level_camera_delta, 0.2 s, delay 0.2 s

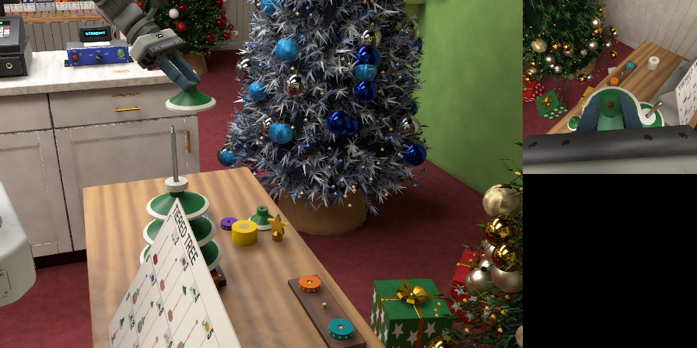R -147 284 1083, 69 64 -33, -44 1 -90, 29. Camera 1429, 0 41 91, 100 0 0

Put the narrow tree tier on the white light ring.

R479490416500501500473
